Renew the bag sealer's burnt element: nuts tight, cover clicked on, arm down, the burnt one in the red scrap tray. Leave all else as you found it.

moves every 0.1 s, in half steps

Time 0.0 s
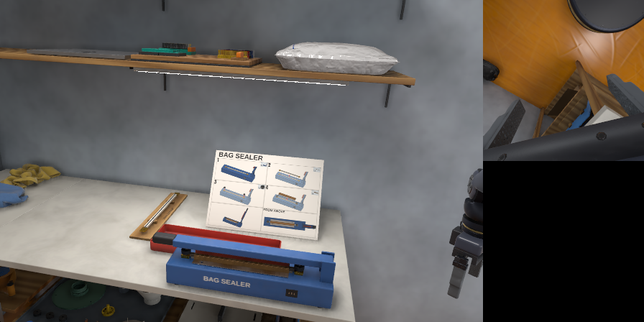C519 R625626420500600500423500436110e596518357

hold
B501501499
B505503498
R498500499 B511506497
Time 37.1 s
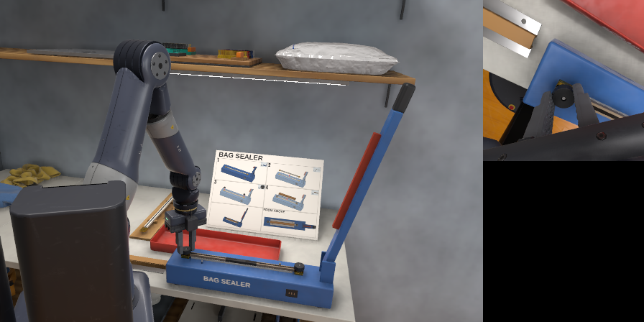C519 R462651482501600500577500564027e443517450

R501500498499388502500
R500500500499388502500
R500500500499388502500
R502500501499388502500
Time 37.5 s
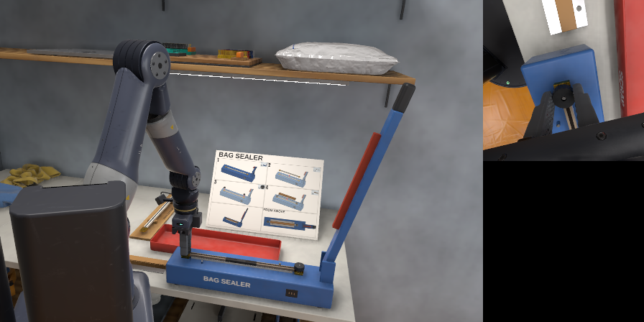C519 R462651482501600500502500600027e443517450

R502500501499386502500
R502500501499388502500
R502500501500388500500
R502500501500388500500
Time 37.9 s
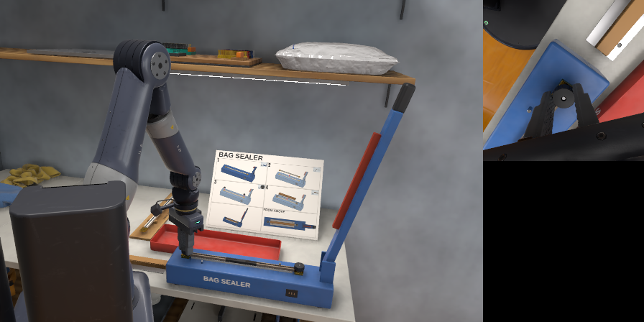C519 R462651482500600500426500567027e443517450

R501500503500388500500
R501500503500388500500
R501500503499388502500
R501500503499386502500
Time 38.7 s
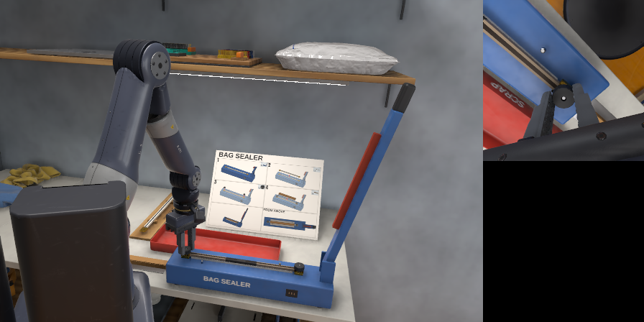C519 R462651482501600500444500417027e443517450

R497500501499388502500
R497500501498388504500
R497500501498414504500
R497500501499460502500
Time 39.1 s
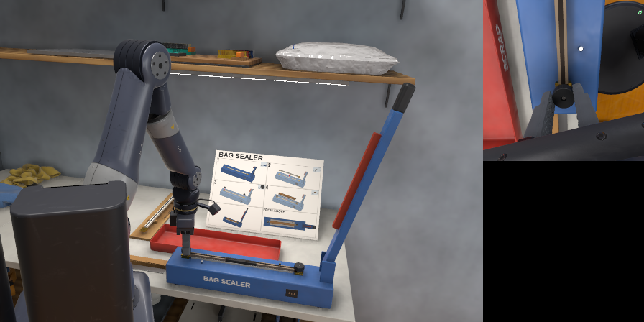C519 R462651482501600500510500401027e443517449

hold
hold
R500500500500500500500
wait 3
R500500500500500500510
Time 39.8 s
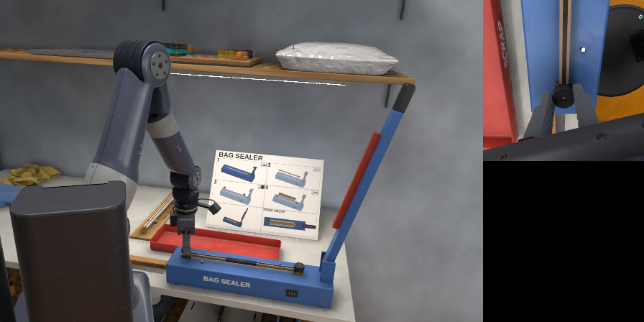C519 R462651482501600500512500401027e443517449

R500500500500500500508
hold
hold
R498498499500504500500
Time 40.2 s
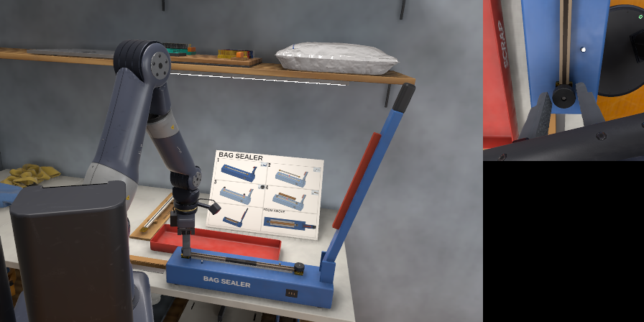C519 R462651482501600500512500401035e443517450

R498500499500538500500
R498500499500584500500
R498500499500608500500
R500500500500610500500
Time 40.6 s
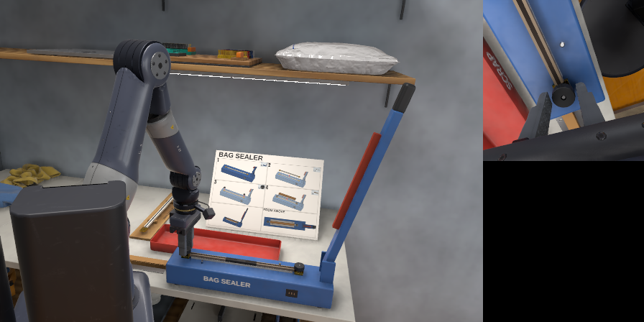C519 R462651482501600500461500408035e443517450

R500500500500612500500
R500500500500612500500
R500498500500610500500
R500498500500612500500
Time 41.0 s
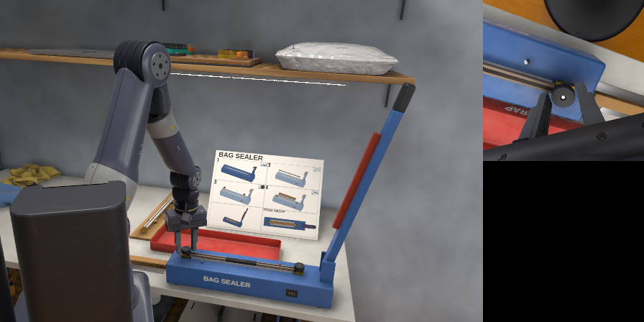C519 R462651482500600500405500468035e443517450

R500500500498614499500
R500500500498612499500
R500500500501612498500
R499500497501614498500
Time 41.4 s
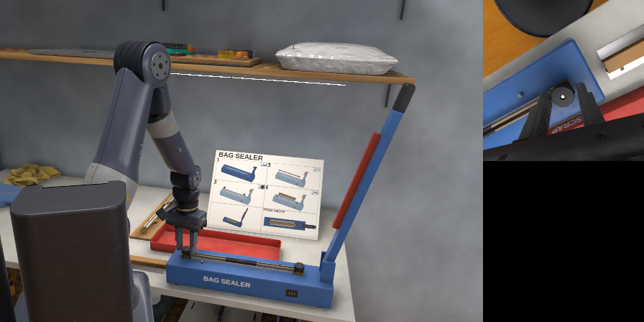C519 R462651482501600499414501551035e443517450

R499500497500612500500
R500498500500610500500
R500498500501612498500
R500500500501612498500
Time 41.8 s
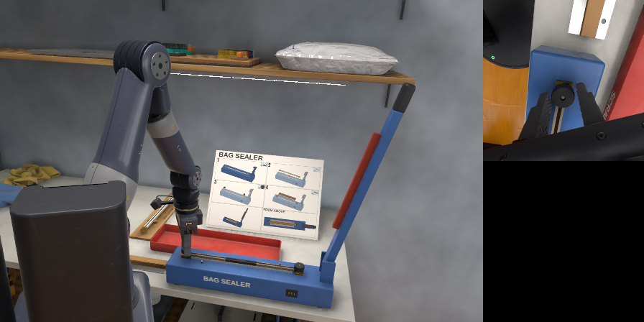C519 R462651482500600499483501599035e443517450

R500500500500612500500
R500500500500612500500
R500500500501612498500
R500500500501612498500
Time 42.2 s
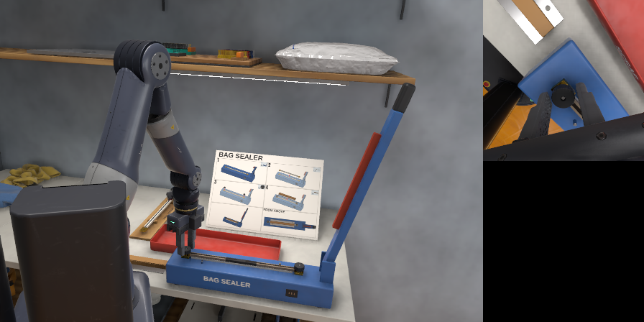C519 R462651482500600500563500577035e443517450

R500498500500610500500
R500498500500610500500
R500500500501612498500
R498500499501608498500
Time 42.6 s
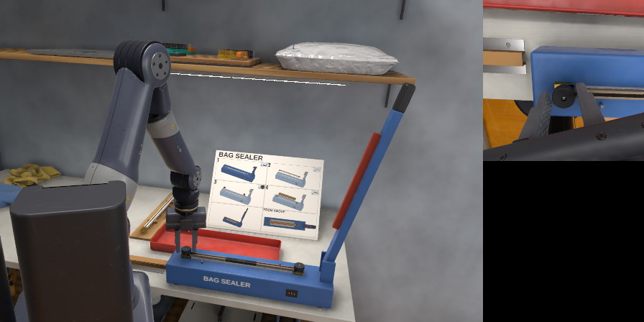C519 R462651482500600500600500504035e443517450

R499500497500574500500
R501500498500530500500
hold
hold
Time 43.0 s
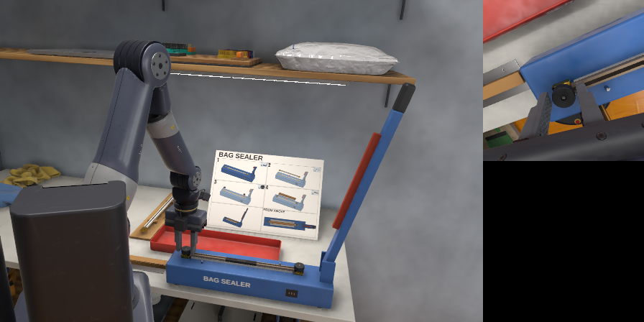C519 R462651482500600500596500470035e443517450

R500498500500500500465
hold
R500500500
hold
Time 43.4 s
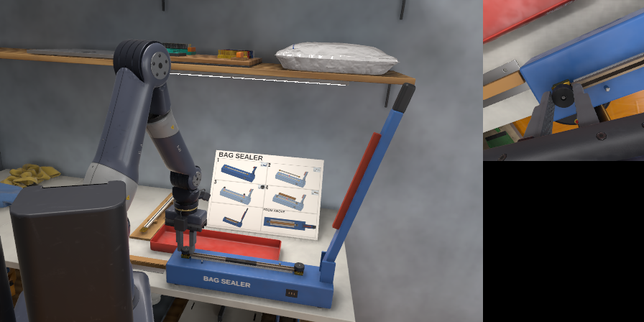C519 R462651482500600500595500470027e443517450

R500500500500496500500
R500500500500460500500
R500500500500416500500
R500500500499394502500
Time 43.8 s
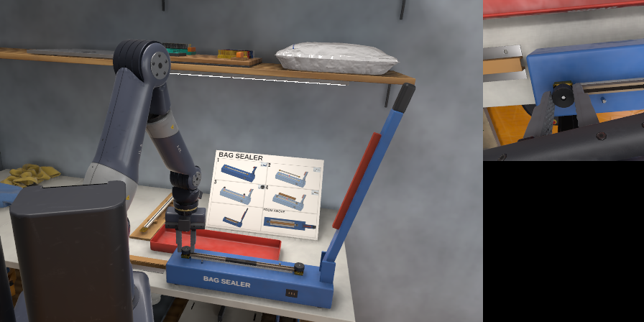C519 R462651482501600500599500512026e443517450

R500500500499388502500
R500500500499388502500
R500500500499388502500
R500500500499386502500
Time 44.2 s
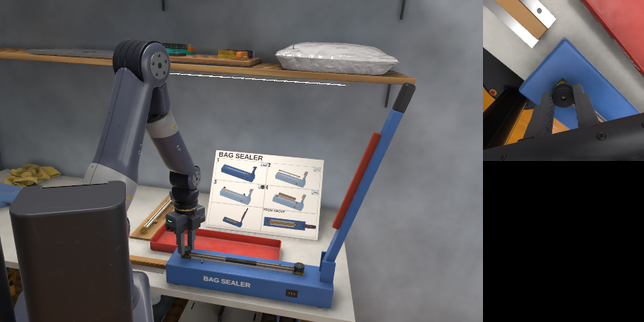C519 R462651482501600500556500583026e443517449

R500500500499388502500
R500500500499388502500
R500500500497386501500
R500500500497388501500
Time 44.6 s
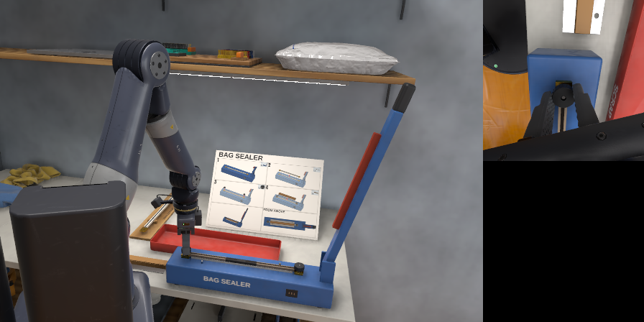C519 R462651482501600500474500597026e443516449

R500500500497388501500
R500500500497388501500
R500500500497388501500
R499500502497388501500
